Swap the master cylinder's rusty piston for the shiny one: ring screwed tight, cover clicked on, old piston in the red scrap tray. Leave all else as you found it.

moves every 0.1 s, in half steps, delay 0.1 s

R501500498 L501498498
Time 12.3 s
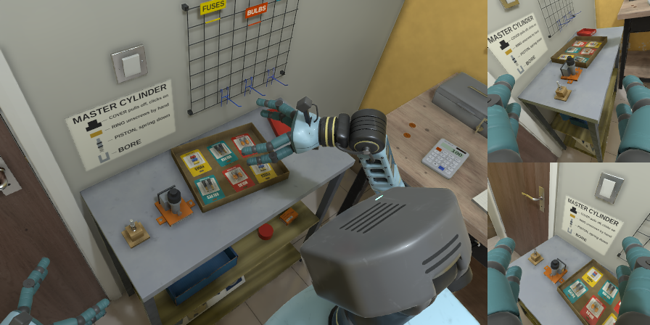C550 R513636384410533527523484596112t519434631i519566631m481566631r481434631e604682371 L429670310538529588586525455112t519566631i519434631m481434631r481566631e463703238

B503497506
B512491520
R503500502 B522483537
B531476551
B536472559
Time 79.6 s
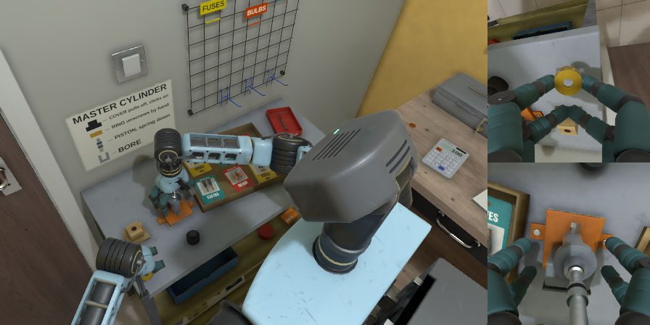C550 R462721395500600498432499426079t518453631i519547631m481547631r481453631e538674402 L449720344502594533410516459022t518518631i519480631m481494626r481506626e439677250

R498514501
R500514500
R500514500
R503516500
R503516500
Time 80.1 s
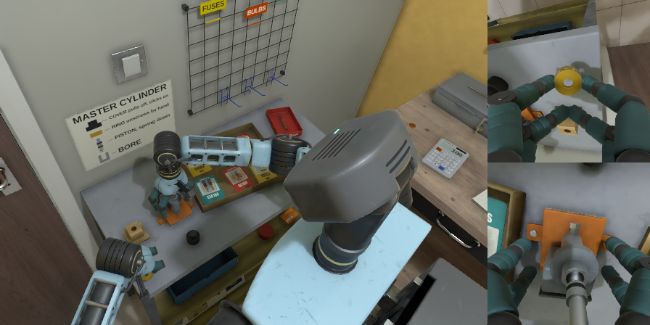C550 R461723395500600498432499427079t518453631i519547631m481547631r481453631e538675401 L449720344502594533410516459022t518518631i519480631m481494626r481506626e439677250

R503516500
R503516500
R503514500
R503514500
R502514499
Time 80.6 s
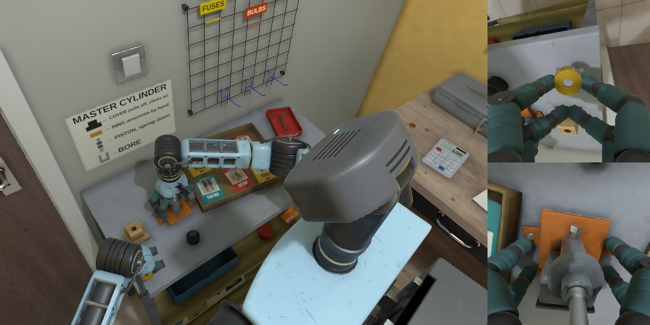C550 R461727396500600498432499426079t518453631i519547631m481547631r481453631e538676400 L449720343502594533410516459022t518518631i519480631m481494626r481506626e439677250

R502514499
R503514500
R503514500
R503514500
R503514500
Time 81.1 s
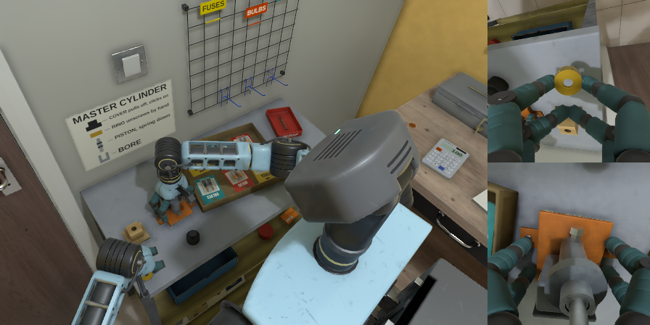C550 R461729395500600498432498426079t518453631i519547631m481547631r481453631e538676400 L450720343502594533410516459022t518518631i519480631m481494626r481506626e439677250

Rr500501500
Lt500485495
R501500502500500500500
R503500500
hold
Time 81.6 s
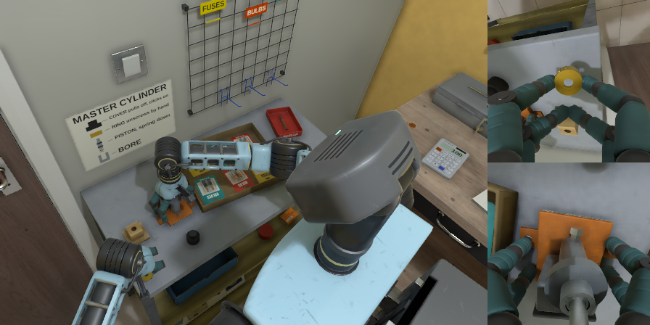C550 R461728396500600497432498426078t518453631i519547631m481547631r481453631e538676400 L449720343502594533410516459022t518519631i519480631m481494626r481506626e439677250

hold
hold
hold
R503480500
R503454500
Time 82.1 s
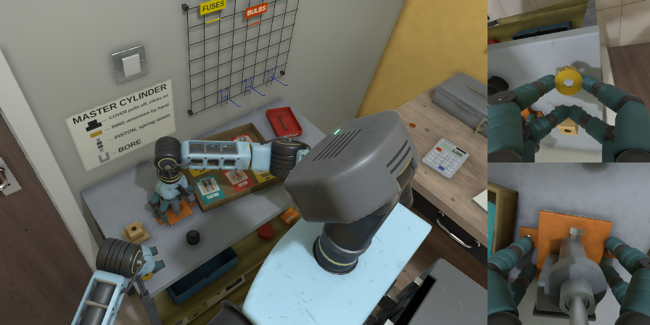C550 R461728395500600498432498426078t518453631i519547631m481547631r481453631e538676400 L449720343502594533410516459022t518519631i519480631m481494626r481506626e439677250

R503414500
R504382499
R507360499500494500500
R510356502503482500500e489416533 L503498503
R522384505505448503500e510406549 L503494519496494498500
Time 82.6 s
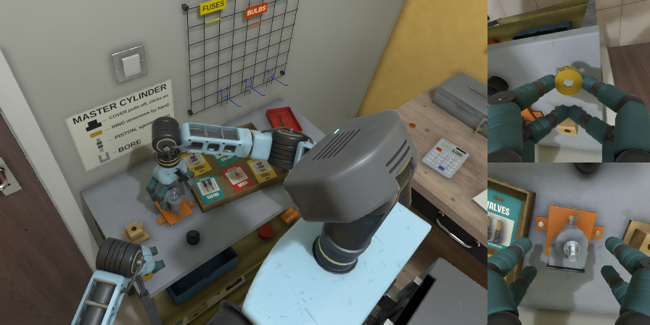C550 R461708395499600498433498425078t518453631i519547631m481547631r481453631e537670403 L449720344502594533410516459022t518519631i519480631m481494626r481506626e439677250

R538422510508414506500e534422555 L503486540492486497500
R552458511510388505500 L504474573486476493500
R560480515511376504500 L508464601481468493500
R564490514514372504500 L509458621478462493500
R566496512515370503500 L511454633476458494500
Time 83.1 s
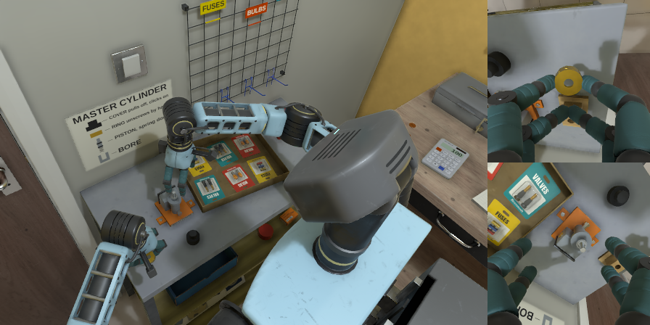C550 R469695397495600503493503400078t518453631i519547631m481547631r481453631e543657413 L449716356502597526418516446022t518519631i519480631m481494626r481506626e439681265

R570496511517372501500 L511450636476456494500
R573498511520372499500 L512448637475454495500
R577498516521372497500 L511450630476456497500
R578498517523372496500 L512454622479458500500
R581500521525372492500 L509462597483466501500
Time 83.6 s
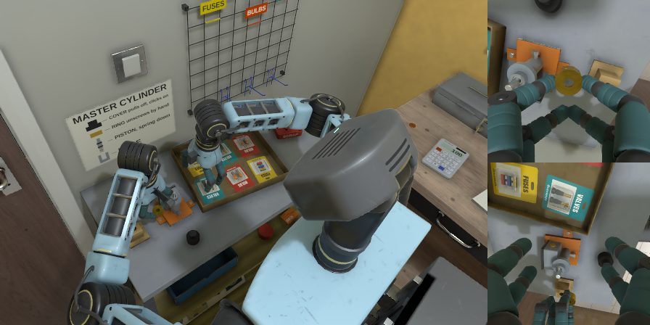C550 R483695401488599509574515435078t518453631i519547631m481547631r481453631e559655420 L451707383501600508439507421022t518519631i519480631m481494626r481506626e444676303

R582500522526374491500 L507470573488474502500
R582500525528374489500 L504482541
R580500529531374490500 L500490518498492501500
R578500533532376488500
R574500534531380487500
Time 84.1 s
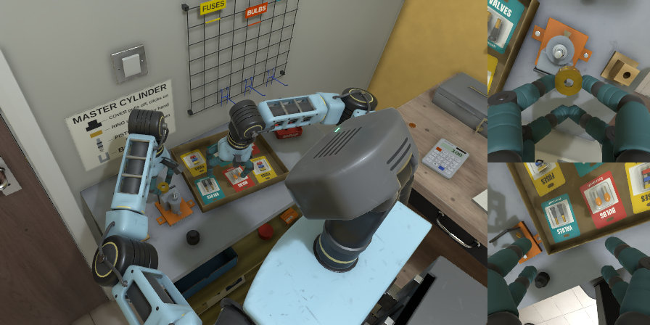C550 R500695407482597516597515521078t518453631i519547631m481547631r481453631e579652423 L452702395500600500451500413022t518519631i519480631m481494626r481506626e453665320

R564500532528398487500 L500500497
R551500525522420489500
R531498515515450493500
hold
hold
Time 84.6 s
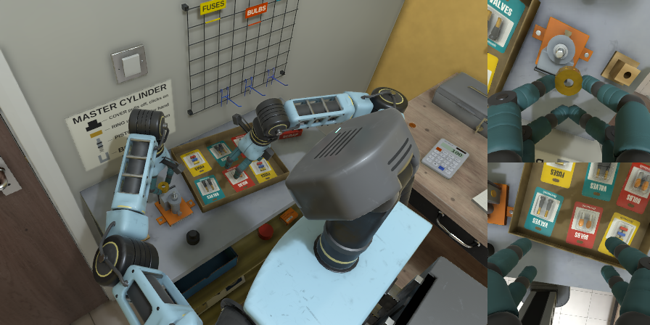C550 R511695413478596519567501574078t518453631i519547631m481547631r481453631e596649421 L452702395500600500452500413022t518519631i519480631m481494626r481506626e453665321

hold
hold
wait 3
R498500494 L499498496
Li499523490
hold
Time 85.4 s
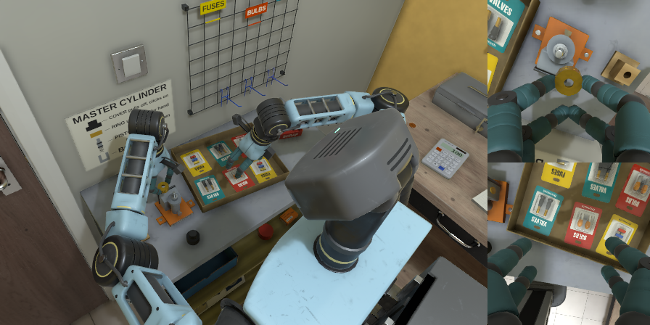C550 R511695413478596520566500575078t518453631i519547631m481547631r481453631e597649421 L452702395500600500452500413022t518519631i519480631m481494626r481506626e453665320

L500498494
hold
hold
hold
R500498497 L513500497
L526502496
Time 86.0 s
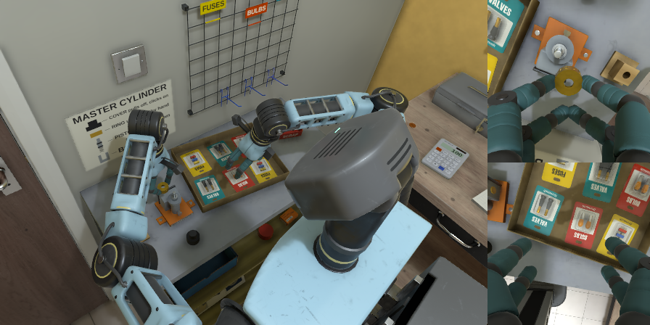C550 R511695413478596520566500575078t518453631i519547631m481547631r481453631e596649421 L452702395500600500452500413022t518519631i519480631m481494626r481506626e453665320

L537506494
L539510496
L529516497
L516522497
L506518495
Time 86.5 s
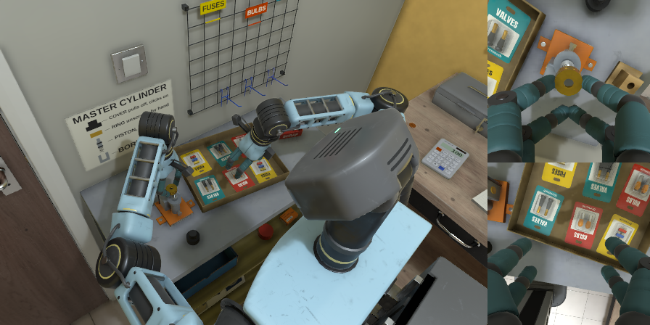C550 R511695413478596520566500575078t518453631i519547631m481547631r481453631e597649421 L458704395500600500452500413022t518519631i519480631m481494626r481506626e454667320

L502510496
hold
hold
hold
L500500497500498500500
hold
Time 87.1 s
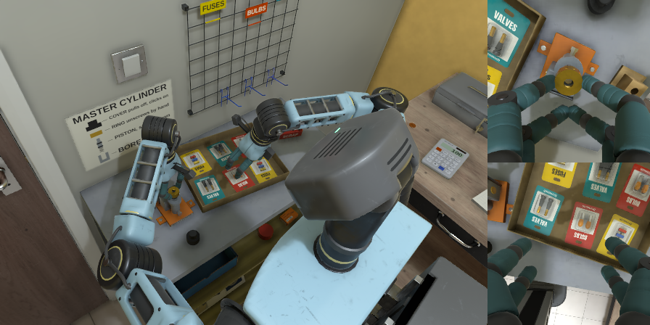C550 R511695413478596520566500575078t518453631i519547631m481547631r481453631e596649421 L459706395500600500452500413022t518519631i519480631m481494626r481506626e454669320

L497504497
L497506497
L499510496
L500512497
L500514497
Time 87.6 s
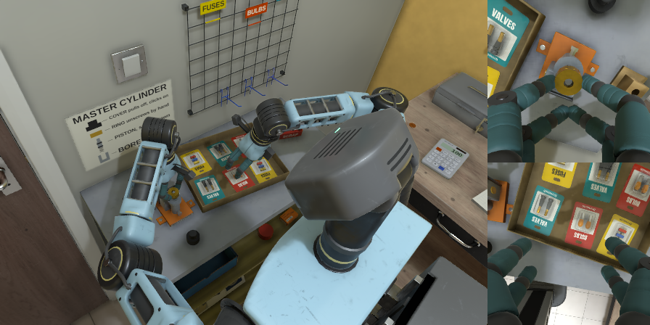C550 R511695413478596520566500575078t518453631i519547631m481547631r481453631e596649421 L459708395500600500452500412022t518519631i519480631m481494626r481506626e454669320

L500514497
L500514497
L500514497t500484494i499523490
L500510497i499523490
Li499523490
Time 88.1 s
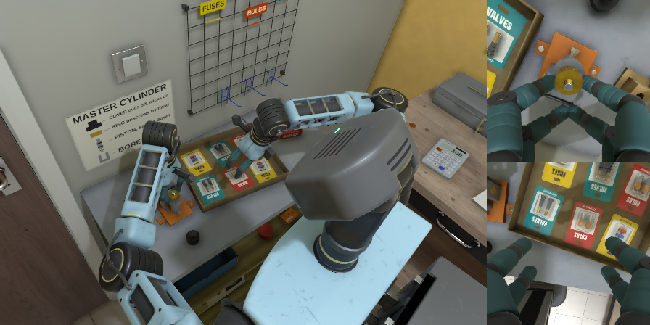C550 R511695413478596520566500575078t518453631i519547631m481547631r481453631e596649421 L459711395500600500452500412022t518519631i519480631m481494626r481506626e455670319

Li499523490
Li499523490
Li499523490
Li499523490
L500500497500506500500i499523490
L503500500500522500500i499523490
L504500505500550500500i499523490
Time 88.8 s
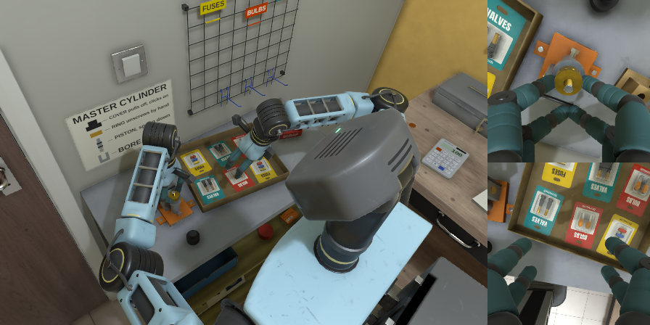C550 R511695413478596520566500575078t518453631i519547631m481547631r481453631e596649421 L459711395500600500451500413022t518519631i519480631m481494626r481506626e455670319

L511500509500588500500i499523490
L515500511500620500500i499523490
L519500510500640500500i499523490
L524500506502648499500i499523490
L525500502502652499500i499523490
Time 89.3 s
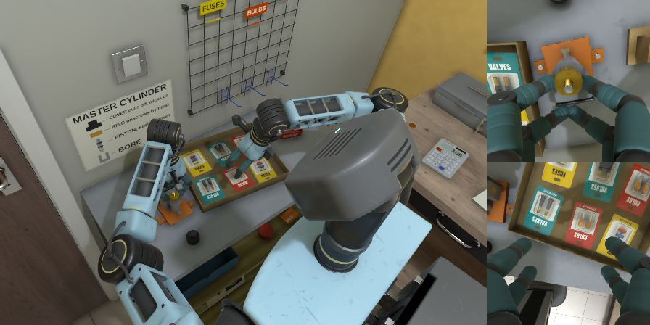C550 R511695413478596520566500575078t518453631i519547631m481547631r481453631e596649421 L461711397500600499406500466022t518519631i519480631m481494626r481506626e455667321

L526500496502652499500i499523490e497492500
L525500489502652499500i499523490e495498497
L524500485502652499500i499523490
L520500480500652500500i499523490
L516500476500652500500i499523490
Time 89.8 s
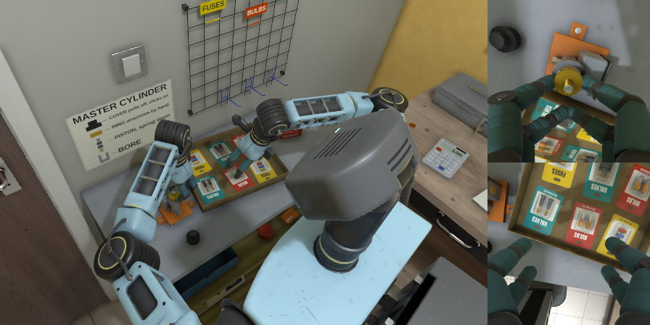C550 R511695413478596520566500575078t518453631i519547631m481547631r481453631e596649421 L466711396500600500426500567022t518519631i519480631m481494626r481506626e454665321

L511500472500652500500i499523490
L505498472502652499500i499523490
L499498472502652499500i499523490
L495500473500652500500i499523490
L488500474500652500500i499523490
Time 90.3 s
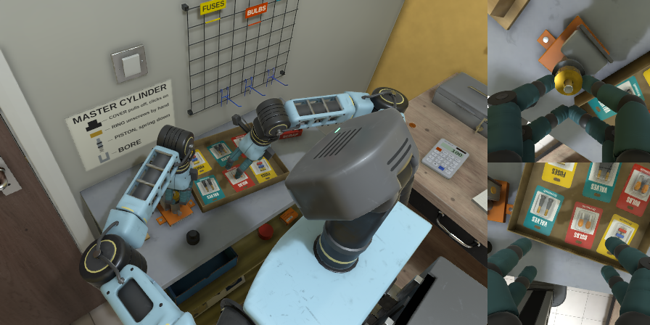C550 R511695413478596520566500575078t518453631i519547631m481547631r481453631e597649421 L468711392500600500525500597022t518519631i519480631m481494626r481506626e449662318

L485498476499652498500i499523490
L480498480499652498500i499523490
L477498485500652500500i499523490e487492488
L475500490500652500500i499523490
L475498495500652500500i499523490
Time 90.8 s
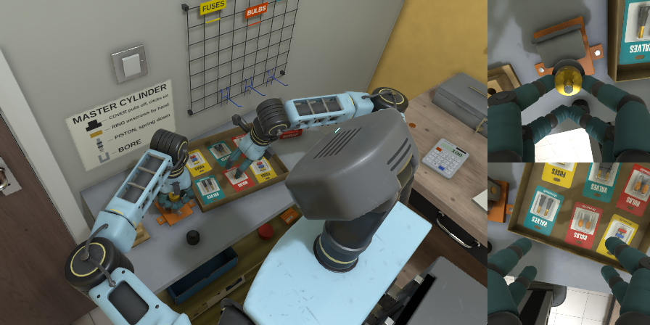C550 R511695413478596520566500575078t518453631i519547631m481547631r481453631e597649421 L464711388500600500597500523022t518519631i519480631m481494626r481506626e444659314

L474498501500652500500i499523490
L477498507500652500500i499523490
L479498513502652499500i499523490
L482498516502652499500i499523490
L487498519502652499500i499523490
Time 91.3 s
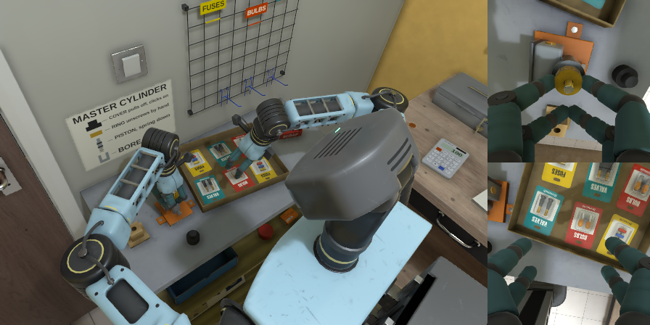C550 R511695413478596520566500575078t518453631i519547631m481547631r481453631e597649421 L459711389500600500566499425022t518519631i519480631m481494626r481506626e443656314

L493498519501638502500i499523490
L498498513501596502500i499523490
L500498506i498523491
Li498523491
Li498523491
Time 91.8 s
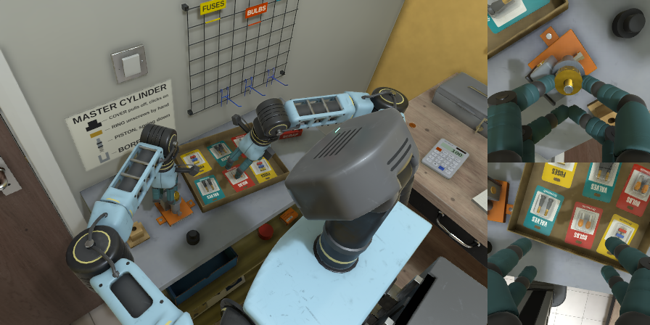C550 R511695413478596520566500575078t518453631i519547631m481547631r481453631e597649421 L458711393500600500499500400022t518519631i519480631m481494626r481506626e445654317

Li498523490
Lt500485495i499521492m500507497r500493497
L500498497500496500500t500493498i499510497m500503499r500497499
L502498496500492500500t500501500i500499500m500499500r500501500
L500498494500482500500t500503500i500497500m500498500r500502500
L502498493500472500500t500504500i500496500m500496500r500504500
L502500487500440500500t500505500i500494500m500489502r500511502
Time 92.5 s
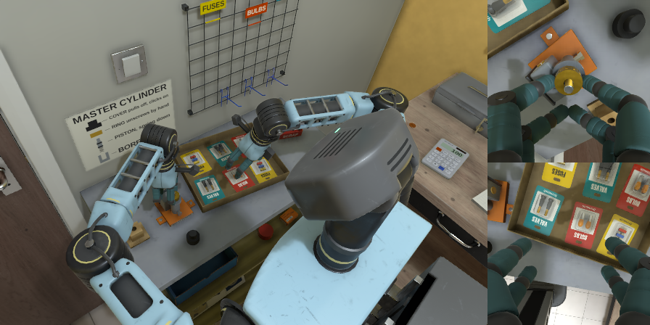C550 R511695413478596520566500575078t518453631i519547631m481547631r481453631e597649421 L458711393500600500502500400027t518521631i519478631m481492627r481507627e445654317

L504500480500402500500i500496500m500487503r500513503
L507500478500372500500t500502500i500499500m500488504r500513504
L512498477500356500500m500491503r500509503e493520485
L517498480500350500500r500506502
L521498485500348500500
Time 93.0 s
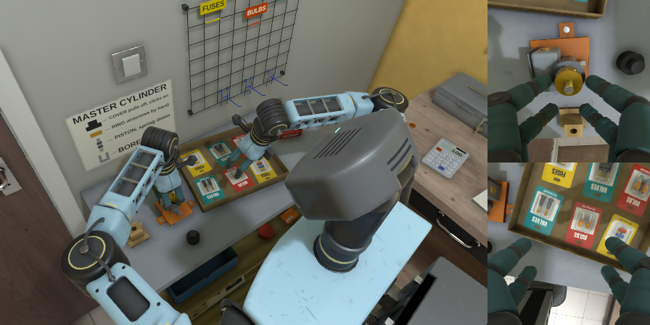C550 R511695413478596520566500575078t518453631i519547631m481547631r481453631e597649421 L459711390500600500564500423035t518525631i519474631m481479630r481521630e443655315

L524500488500346500500m500498500
L525500495500346500500
L526500499500346500500
L525498505500348500500
L522498510500348500500
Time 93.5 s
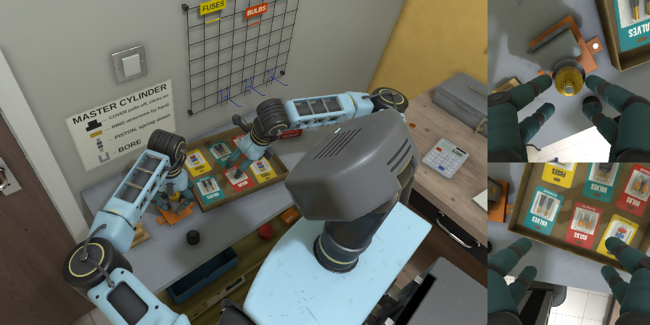C550 R511695413478596520566500575078t518453631i519547631m481547631r481453631e597649421 L464711388500600500598500521035t518525631i519474631m481475631r481524631e444659314

L517500514500348500500e523518517
L514500517500348500500e527522519
L508498519500346500500
L505498522500346500500
L500498521498346501500
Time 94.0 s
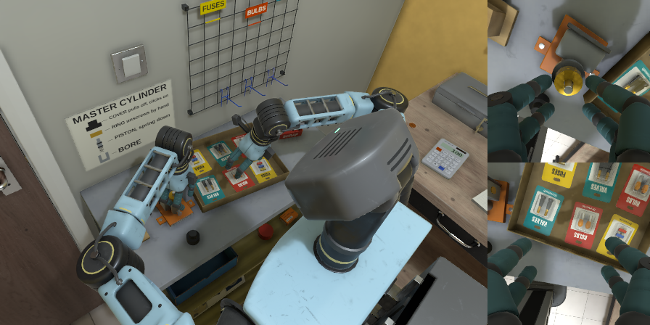C550 R511695413478596520566500575078t518453631i519547631m481547631r481453631e596649421 L467711391501600500527500596035t518525631i519474631m481475631r481524631e448662317

L493500519498348501500
L490500519500348500500
L485500516501348502500
L481498511501348502500
L477498507501348502500
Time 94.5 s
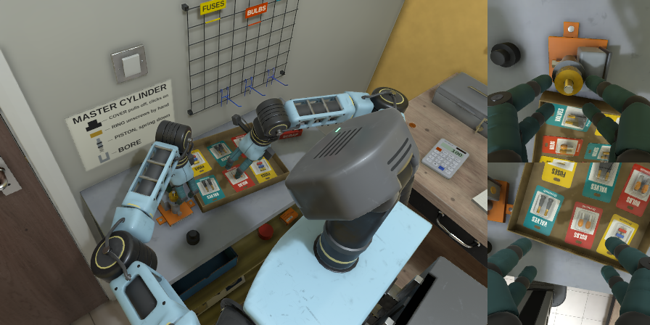C550 R511695413478596520566500575078t518453631i519547631m481547631r481453631e596649421 L466711396501600500427501569035t518525631i519474631m481475631r481524631e453664321

L476498502500348500500e514514504
L476500497500346500500e511518501
L477500491500346500500e509522498
L480500486500348500500
L482498482500350500500
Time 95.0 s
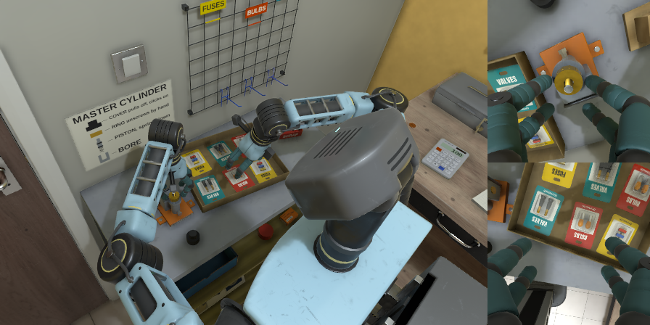C550 R511695413478596520566500575078t518453631i519547631m481547631r481453631e596649421 L461711397500600500405500467035t518525631i519474631m481475631r481524631e455667321

L487500482500382500500
L492498488500428500500
hold
hold
L500500497
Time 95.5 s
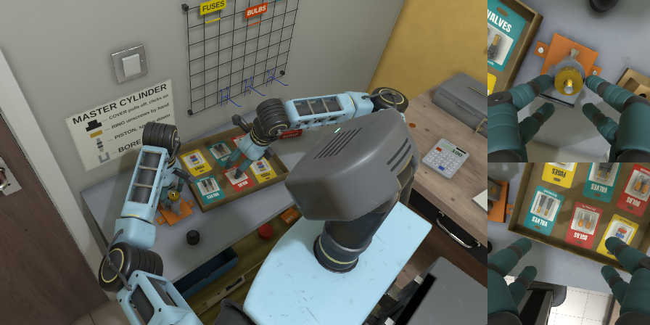C550 R511695413478596520566500575078t518453631i519547631m481547631r481453631e596649421 L459711395500600500452500412035t518525631i519474631m481475631r481524631e455670319

hold
hold
L500498497500506500500t500497500i500502500m500502500r500497500
L502498499500512500500t500494500i500510500m500504500r500495500
L503498500500522500500i500505500m500504500r500495500
L504498502500536500500t500494500i500505500m500504500r500495500
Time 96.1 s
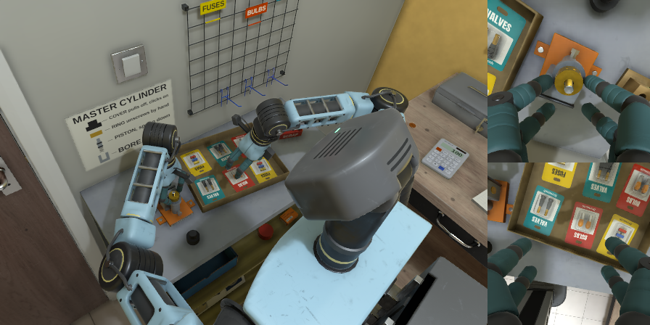C550 R511695413478596520566500575078t518453631i519547631m481547631r481453631e596649421 L459711395500600500450500413030t518523631i519477631m481477631r481522631e455670319

L508498506500570500500t500499500i500499500m500504501r500495500
L513500510500608500500m500504500
L519500510500636500500t500498499i500502499m500502500r500499500
L521498506500648500500t500491497i500511497m500507497r500492497
L523498502502650499500t500486495i500519493m500515494r500484493
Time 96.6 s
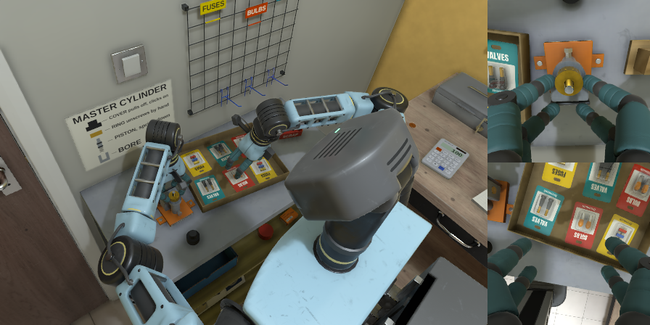C550 R511695413478596520566500575078t518453631i519547631m481547631r481453631e596649421 L461711397500600499412500452026t518521632i519478631m481482631r481516631e455667321

L524498498502652499500t500482493i500524490m500520491r500479490
L525498492502652499500r500485493
L522498486502652499500i500524490m500510495e490494495
L520498480500652500500t500484494e488496492
L517498477500652500500e484496487
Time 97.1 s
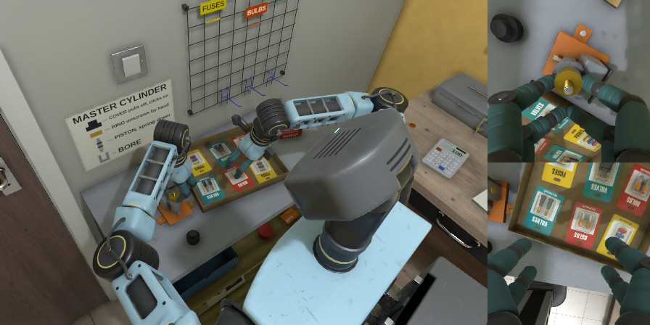C550 R511695413478596520566500575078t518453631i519547631m481547631r481453631e596649421 L465711397500600500416500554022t518519631i519480631m481493627r481505626e453664321

L512498474500654500500e481492487
L508498472500654500500e479490484
L502498472500652500500e477488483
L497498471500652500500e476488481
L491498474500652500500e477490480
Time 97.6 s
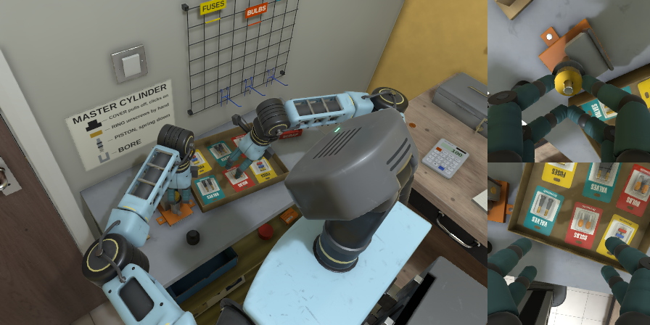C550 R511695413478596520566500575078t518453631i519547631m481547631r481453631e597649421 L468712392500600500510500600022t519519631i519480631m481493627r481505626e449663318

L485498476500652500500
L480498480499652498500
L479498484499652498500
L475498490500652500500
L475498495502654499500
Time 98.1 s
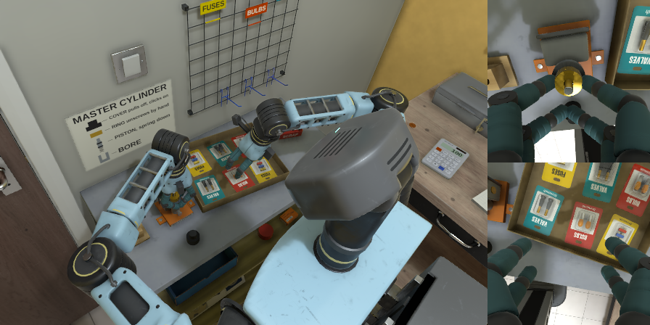C550 R511695413478596520566500575078t518453631i519547631m481547631r481453631e597649421 L465712388500600500592500538022t519519631i519480631m481493627r481505626e445660314

L474498501502654499500
L475498505500654500500
L478498511500652500500
L482498516500652500500
L487498519502652499500
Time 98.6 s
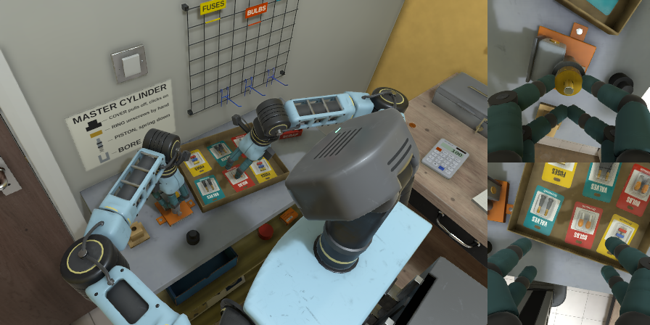C550 R511695413478596520566500575078t518453631i519547631m481547631r481453631e597649421 L460712389500600500577500436022t519519631i519480631m481493627r481505626e443656314

L493498519502644499500
L496498514503604500500
L498498507501558502500
hold
hold
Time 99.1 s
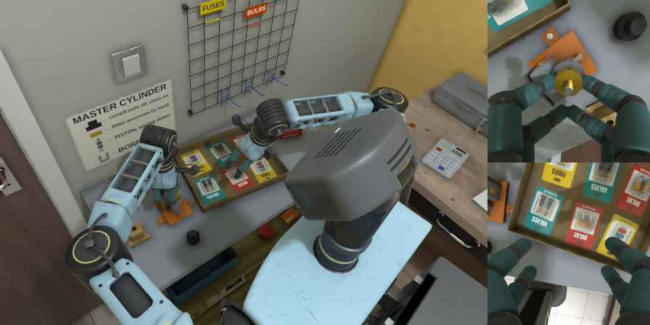C550 R511695413478596520566500575078t518453631i519547631m481547631r481453631e596649421 L458712393500600500501500400022t518519631i519480631m481493627r481505626e445654317

L500498497500502500500
hold
hold
L500498497500494500500t500492498i500513496m500505498r500496498
L499498496500486500500t500501500i500501500m500501500r500501500
L500498494500478500500t500502500i500498500m500498500r500502500
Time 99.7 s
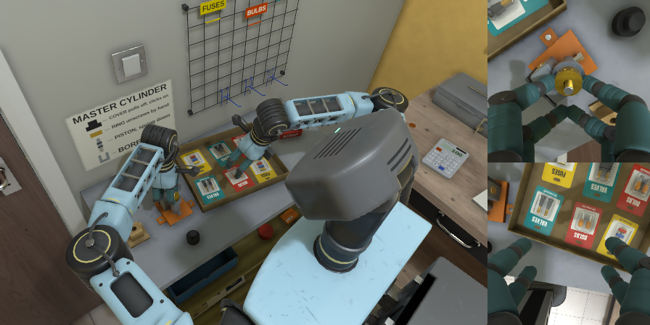C550 R511695413478596520566500575078t518453631i519547631m481547631r481453631e596649421 L458712393500600500498500400022t518519631i519480631m481493627r481505626e445653317

L501498492500464500500t500504500i500496500m500496500r500504500
L503498485500430500500t500505500i500494500m500490502r500511502e495512491
L504500480500392500500t500505500m500488503r500514503
L509500477500364500500t500502500i500498500m500488503r500514504
L515500477500352500500m500491502
